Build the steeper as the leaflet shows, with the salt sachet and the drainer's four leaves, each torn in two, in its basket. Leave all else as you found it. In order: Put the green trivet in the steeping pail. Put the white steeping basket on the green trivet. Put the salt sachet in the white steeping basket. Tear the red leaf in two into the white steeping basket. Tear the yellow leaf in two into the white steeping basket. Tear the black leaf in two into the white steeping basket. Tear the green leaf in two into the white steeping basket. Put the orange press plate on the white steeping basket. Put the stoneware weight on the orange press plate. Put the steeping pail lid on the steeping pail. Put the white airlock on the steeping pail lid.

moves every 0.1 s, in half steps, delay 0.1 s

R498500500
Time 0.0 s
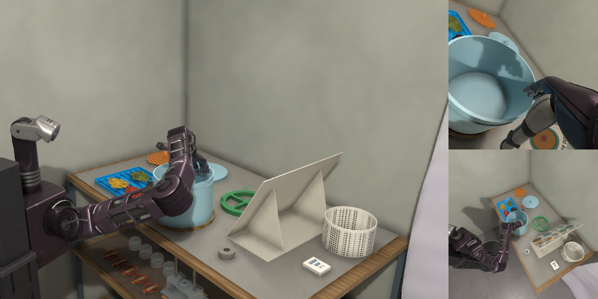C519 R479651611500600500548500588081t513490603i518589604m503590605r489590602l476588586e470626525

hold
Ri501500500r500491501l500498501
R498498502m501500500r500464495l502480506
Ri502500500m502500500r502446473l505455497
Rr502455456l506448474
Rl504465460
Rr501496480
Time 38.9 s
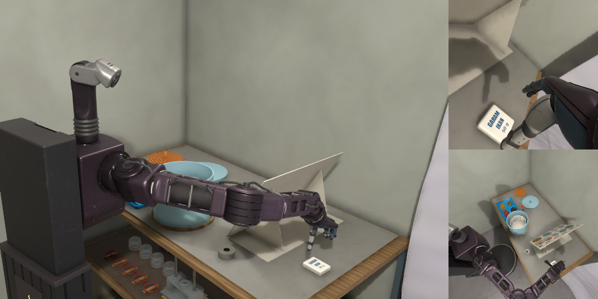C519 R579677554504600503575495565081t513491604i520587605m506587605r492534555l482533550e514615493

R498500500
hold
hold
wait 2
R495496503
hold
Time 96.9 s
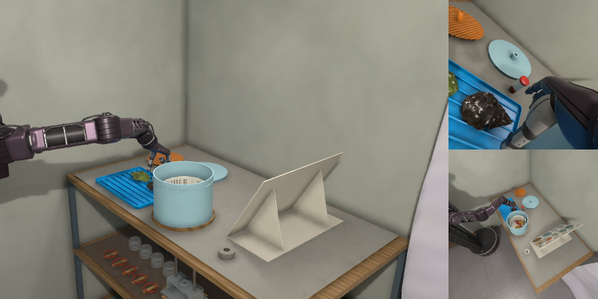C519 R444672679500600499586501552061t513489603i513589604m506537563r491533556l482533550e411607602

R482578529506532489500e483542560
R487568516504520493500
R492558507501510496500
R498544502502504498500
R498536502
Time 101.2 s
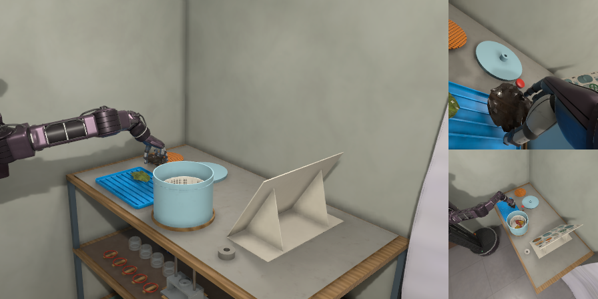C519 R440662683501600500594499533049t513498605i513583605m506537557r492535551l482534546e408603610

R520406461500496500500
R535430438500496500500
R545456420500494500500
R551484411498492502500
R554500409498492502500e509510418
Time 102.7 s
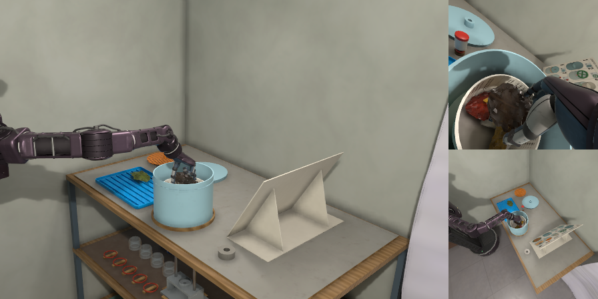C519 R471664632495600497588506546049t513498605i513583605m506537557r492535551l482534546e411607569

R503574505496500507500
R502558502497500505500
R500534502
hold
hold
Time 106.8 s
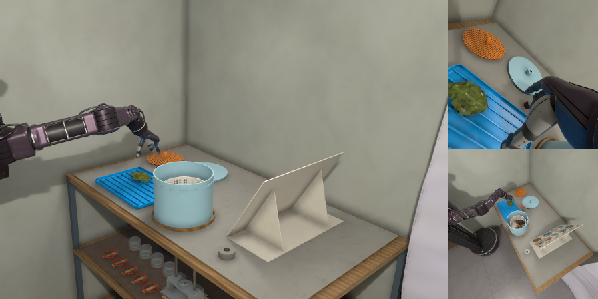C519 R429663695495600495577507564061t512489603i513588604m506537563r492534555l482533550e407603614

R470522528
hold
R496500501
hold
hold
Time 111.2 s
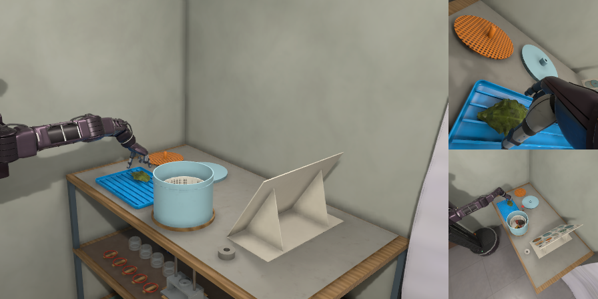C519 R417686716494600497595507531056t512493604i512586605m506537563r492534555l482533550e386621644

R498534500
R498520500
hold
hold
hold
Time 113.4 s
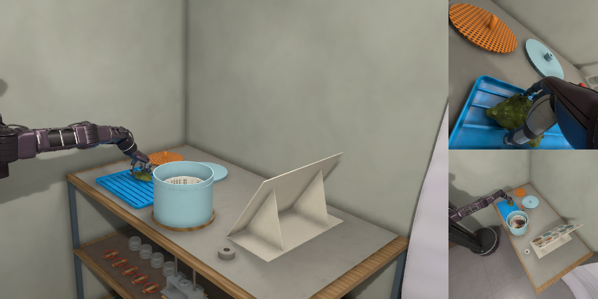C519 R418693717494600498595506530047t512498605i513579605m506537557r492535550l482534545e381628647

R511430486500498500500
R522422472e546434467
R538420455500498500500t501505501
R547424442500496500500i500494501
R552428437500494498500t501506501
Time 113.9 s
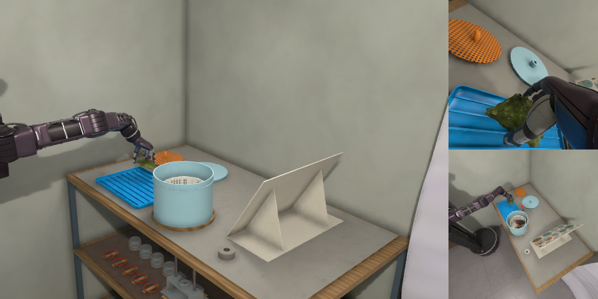C519 R425674710494600499595506531048t513498605i513579605m506537557r492535550l482534545e391614639

R554428436
R557428434498496500500
R554430436500496500500e530458435
R555432434500494498500
R553434431
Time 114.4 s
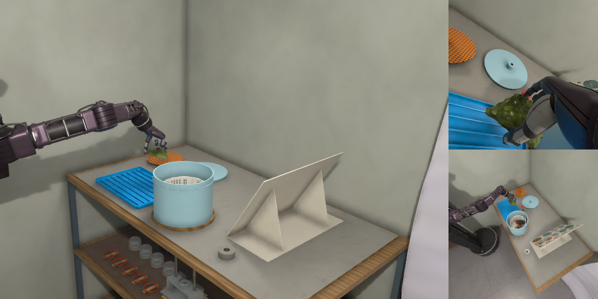C519 R439656693496600499593504535048t513498605i513579606m506537557r492535550l482534545e403602621

R553442423500496498500
R554454417500494498500
R551468411500494498500e519488418
R548478406500494498500t500506500
R543492403500494498500
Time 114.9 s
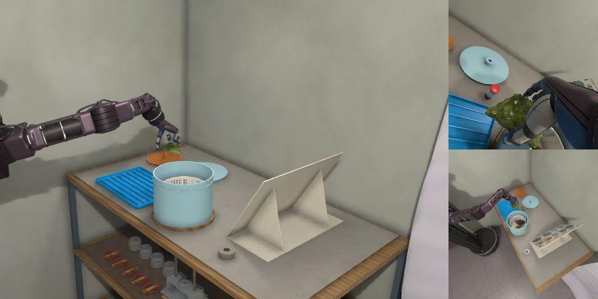C519 R454644671497600499592503540047t513498605i513579606m506537557r492535550l482534545e409597601

R541502400498494498500
R542508398498494498500
R539512400500494498500e499514416
R536522405500494500500e497520426
R534536415500496502500e498528442
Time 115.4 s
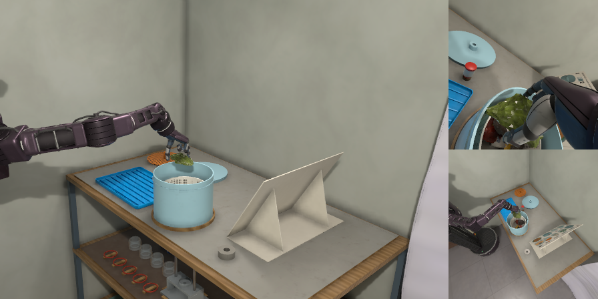C519 R465646645499600500589501545047t513499604i513579606m506537557r492535550l482534545e411600578

R526568442497498505500e502534472
R513590476494498507500e505530503
R507596497494500509500
R504588503494500509500
R504576503496500507500
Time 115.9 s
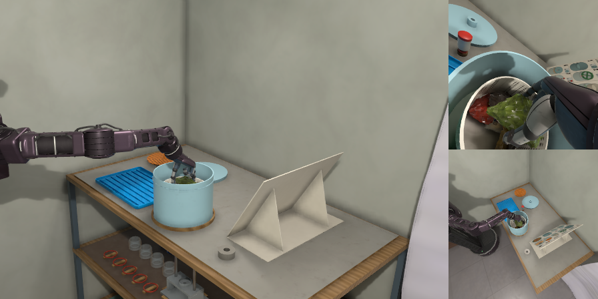C519 R470666635493600496588508547047t513499604i513579606m506537557r492535550l482534545e412607573

R502562502497500505500
R500534502
R498510502
Ri500495500
Rt499505501
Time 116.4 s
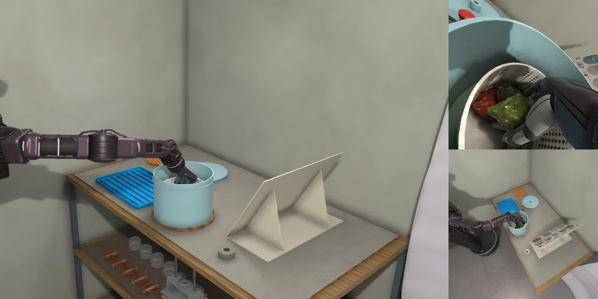C519 R471677636490599494588512547046t513499604i513579606m506537557r492535550l482534545e413613578

hold
hold
hold
Rt501509501i500493501
Rt501514501i500487501m500500499r500500499
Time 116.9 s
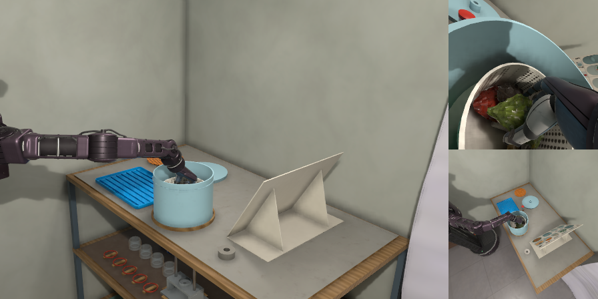C519 R471677635490599494588512547047t512499605i513579605m506537557r492535550l482534545e413613577

Rt501516501i500484501m500500498r500501498l500500499
Rt501516500i501484500m500500498l500501498
Rt500512499i501488499m500500498r500501498
Rt500514497i501486497m500501498
Rt499496500i499503500m500500508r500498507l500498506
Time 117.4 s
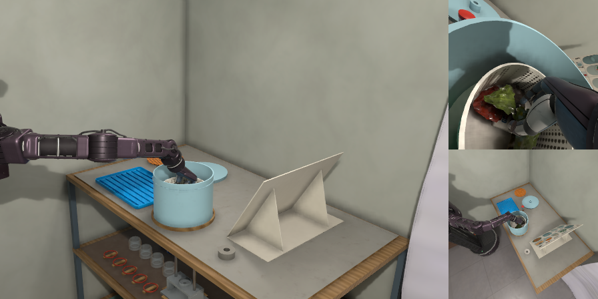C519 R471677635490599494588512547020t513516605i513561605m506537554r492536548l482535544e413613577

Ri499509500l501498507
hold
Rt500496500i500505500l500500501
Rl500500501
hold
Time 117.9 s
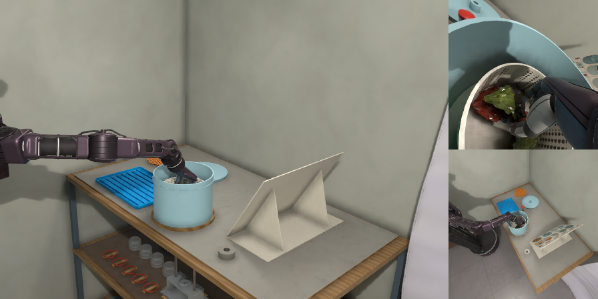C519 R471677635490599494588512547028t513512605i513567605m506537562r492534555l482533551e413613577

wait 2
R498480502t500493500i500507500l500500499
R498458502503500496500t500482500i500518500
R496434499503500495500t500479498i500519499
R494420499504500493500t500484498i500514498
R496412499504500491500e492464478
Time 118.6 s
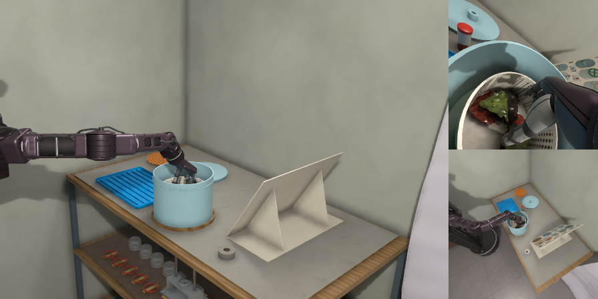C519 R471667636492600496588509547054t513494604i513585605m506537562r492534555l482533550e413610575

R496410499504500491500
R496418499506500493500i500503499
R496434499504500493500
R498462500
hold
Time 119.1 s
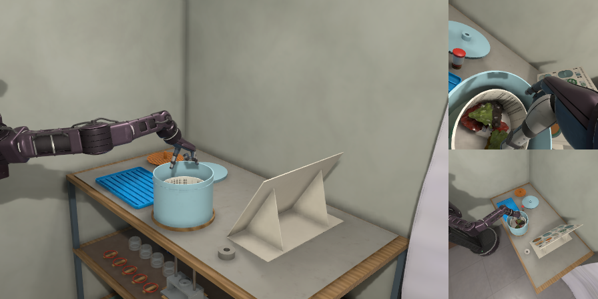C519 R471647635500600500588500547061t512489603i513588604m506537562r492534555l482533550e411603570

hold
R498498502
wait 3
R496498501
hold
hold
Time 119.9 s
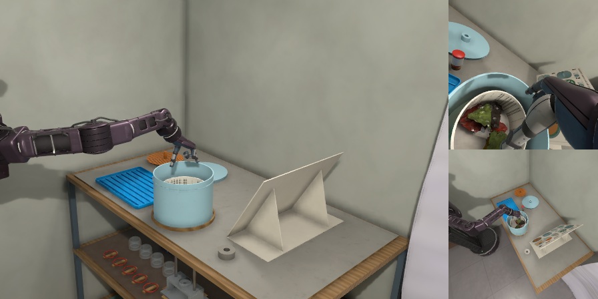C519 R471647636500600499588500547061t512489603i513589604m506537562r492534555l482533550e411602570

R498498500
hold
Ri501500500
Ri502500500m499500510
Ri505500500m498509527
Ri506502500m499535540
Ri505503499m500546533
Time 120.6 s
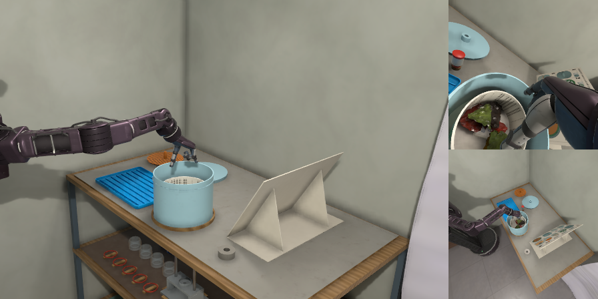C519 R471647636500600499588500547061t512489603i516586605m504539580r492534555l482533550e411602570

Ri503503499m501543516
Rm501523502
Rm501511499
hold
R492496517502500498500t500512501i500489500m500487500
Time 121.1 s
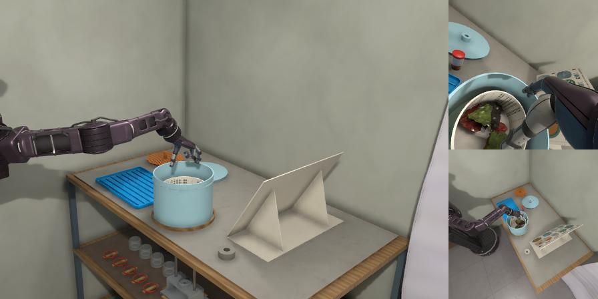C519 R471647636500600499588500547081t512489603i520587605m505588605r492534555l482533550e411602570

R485492544m500487500
R477488573503502496500t500515501i500490500m500488500
R473486590503502495500t500512500i500491499m500489500
R471486598504500493500t500506500i500496500m500495500e500482567
R471484600504500493500t500506500i500496500m500495500e497480575
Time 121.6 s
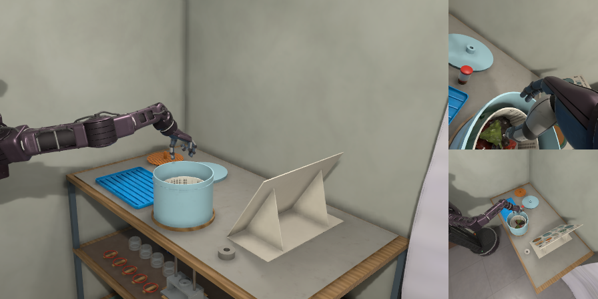C519 R467645652503600502589497546053t513507605i520572605m505572605r492534555l482533550e412600579

R473484588504502493500t500504500i500498500
R477488573503502495500t501515499i500492500m500493499r500500499l500500499
R484492546t500506500i500497500m500497500r499500500l501500500
R492496521t501518497i500490499m500490498r500500498l500500499
R495498503500500498500t499493500i500502500m500502501r500500501l500500501
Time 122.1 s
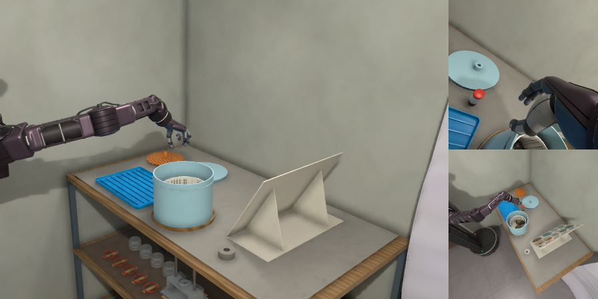C519 R462642670507600504589492545036t513518604i520566605m505565605r492534555l482533549e410597595

hold
hold
hold
B506499506
B518496518
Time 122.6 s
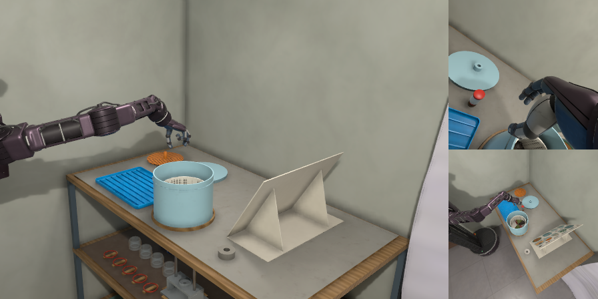C519 R462642670508600504589491545044t512511604i520568605m505567606r492534556l482533550e410597596

B533493532
B545491545
B553490553
B557490557
B555491554
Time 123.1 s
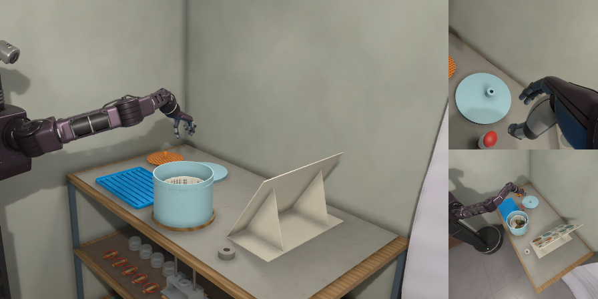C519 R467642707507600505581492558044t512511604i520568605m505567606r492534556l482533550e424597622

B549491549
B538493538
B525495525
hold
hold
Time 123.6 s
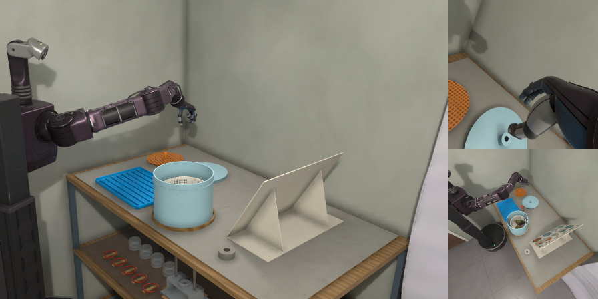C519 R466642745506600505572492569044t512511604i520568605m505567606r492534556l482533550e437597657

hold
hold
hold
hold
hold
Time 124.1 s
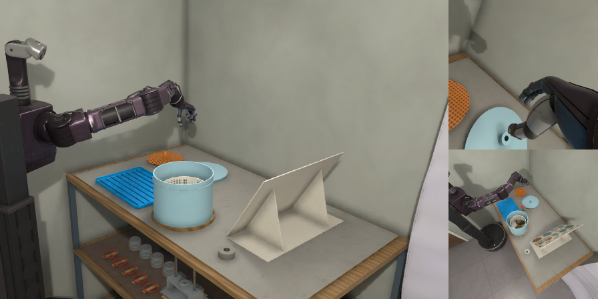C519 R466642743506600506573492568044t512511604i520568605m505567606r492534556l482533550e437597657

hold
hold
hold
R480518518500500498500
R462540537503500496500
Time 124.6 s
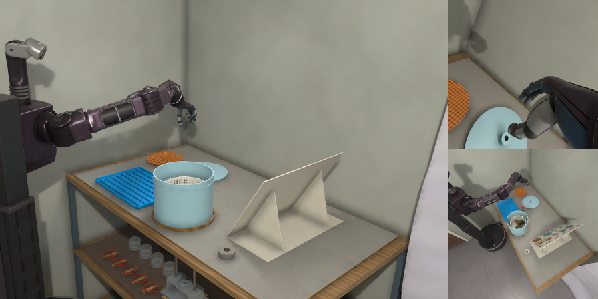C519 R465642743506600506573491568044t512511604i520568605m505567606r492534556l482533550e437597657

R446556552503500496500
R441564559505500497500
R438568563505500495500
R438568563505500495500e460532565
R438566561
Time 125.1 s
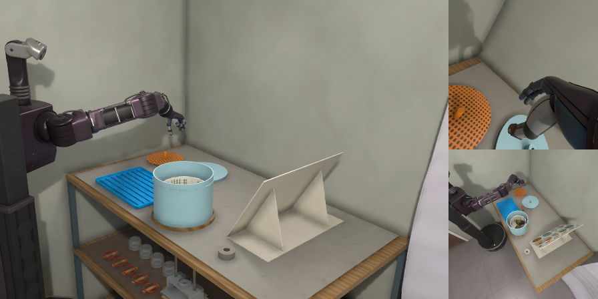C519 R452658758510599509572487568044t512511604i520568605m505567606r492534556l482533550e431604670

R441562557505500497500
R449554549505500495500
R462540537
R477520520
R489506506
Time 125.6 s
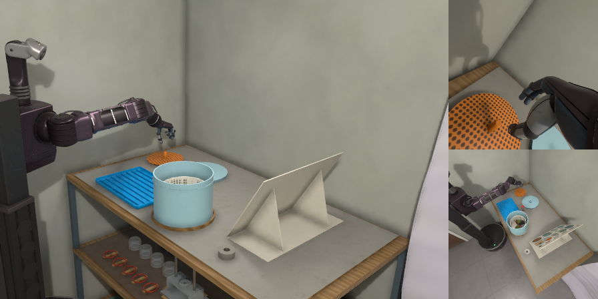C519 R440672771512599511572483567044t512511604i520568605m505567606r492534556l482533550e420614684

hold
hold
hold
hold
R498524500t501506500i500495500m500494500
R496548499
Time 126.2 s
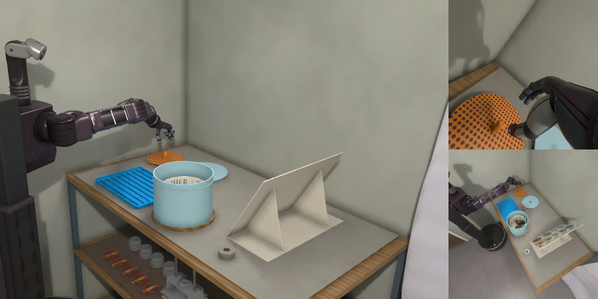C519 R439673772512599512572483567044t512511604i520568605m505567606r492534556l482533550e419614685

R494562499i500495500
R496560497500502498500t500504500i500495500m500494500e485534511
R496552497t500504500i500495500m500494500
R496540499i500495500m500494500
R498522500t500504500i500495500m500494500
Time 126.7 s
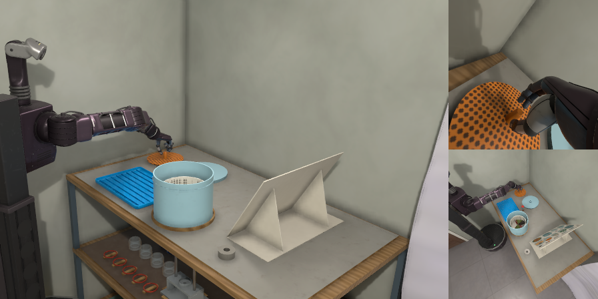C519 R439688771513598511572483567027t513518604i520559605m505557606r492534556l482533550e416623687

R498508498t500504500i500495500m500494500
Rt500504500i500495500m500494500
Rt500504500i500495500m500494499
Rt500504500i500495500m500494499
Rt500504500i500494500m500500499
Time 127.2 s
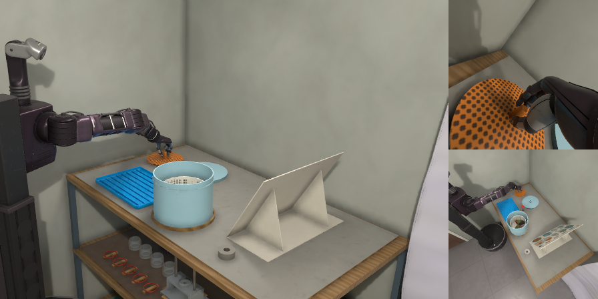C519 R439690771513598512572482567015t513524604i520552606m505549606r492534556l482533550e415625687

Rt499500500i500494500
Ri500494500
Rt500503499i500498499m500499499
R498498500t501511497i499496498m500495499r500500498l500500499
Rt501513497l501500498
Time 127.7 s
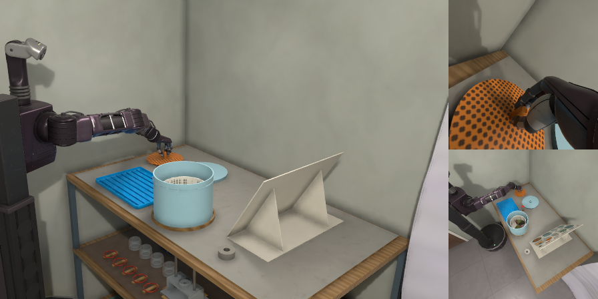C519 R439690771513598512572482567012t513524604i520547606m505550605r492534556l482533550e415625687

Rt501511498m500496499r500500497
Rt501511497i499495498m500495498l501500498
R498494500t501512497i499494498m500494497r500500498l500500498
R498476498t501512496r500500498l500500498
R500454492r500500498l500500498
R509432475500498500500m499494497r500500498l500500498
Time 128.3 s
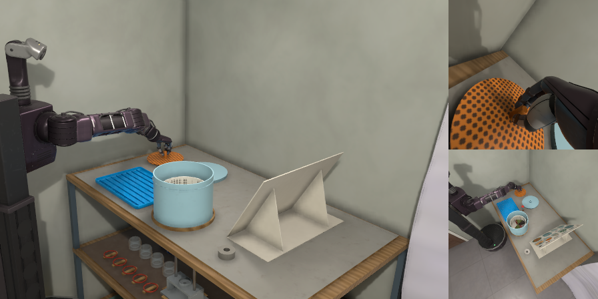C519 R439688771513598512572482567009t513526605i520547605m506549605r492533552l482533547e416624687

R519416459t502513496m499493497r500500498
R528410446500496500500t502515495i498493497m499492496r500500498l500501498e557430440
R529410439t502516494i498492497r500501498e553428433
R530412435500496502500t501517494m500492496
R530412435500496502500l500501499
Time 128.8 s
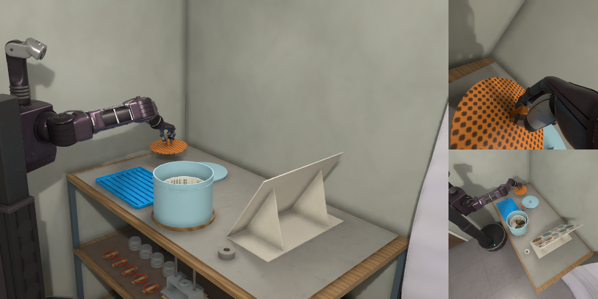C519 R444668761513598512571482568008t513527604i520547605m505548605r492533549l482534544e428609675

R532412435498496500500r499501499
R531412437498496500500
R531412437500496500500e524458425
R530414437500496500500
R526426446
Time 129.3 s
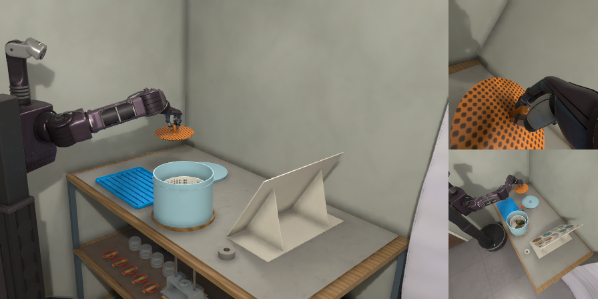C519 R453646745512598513568482571008t513527604i520547605m506548605r491535548l482535543e438597655

R519442459498498500500r500501499
R511466478
R502486492
hold
hold
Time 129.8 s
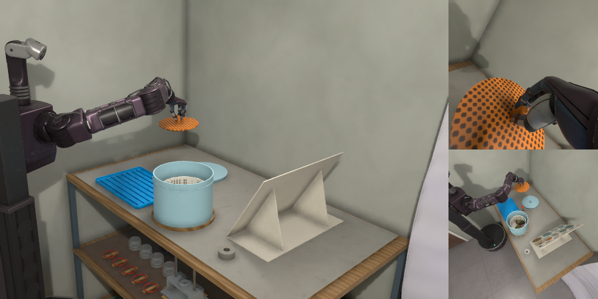C519 R457634736512598513567482572008t513527604i520547605m506548605r491536547l482535543e440593645

B499500497
B496499486
B492497471
B488495455
B485494442
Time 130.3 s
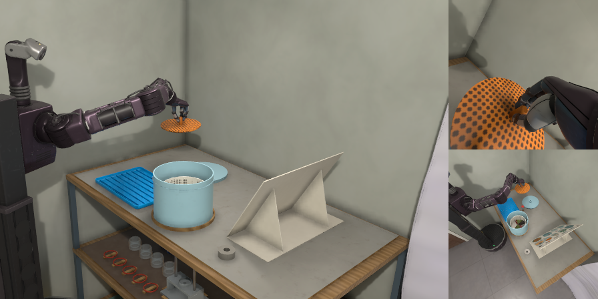C519 R461635729513598512570483569008t513527604i520547605m506548605r491536547l482535543e440593639

B483494434
B481494430
B481494429
B482494434
B485495444
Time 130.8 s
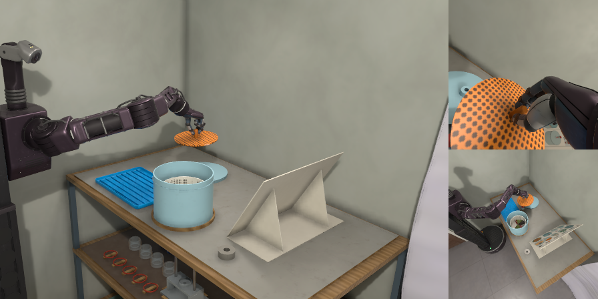C519 R480634684515598509585482550008t513527604i520547605m506548605r491536547l482535543e438593602

Rm499491496r500501500 B488496456
B493498471
B497499488
hold
hold
